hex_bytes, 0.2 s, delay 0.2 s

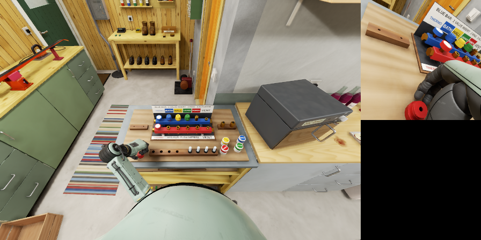R -252 757 381, 0 100 -1, 55 0 83, 41, tips 19 25 149, 31 85 150, 8 86 150, -13 48 79. Base. Head 7 49. Camera 1680, 0 75 66, 100 0 0

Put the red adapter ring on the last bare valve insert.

8017FF80E800800800D578017E38018017C1801800800801800800800800800800800800
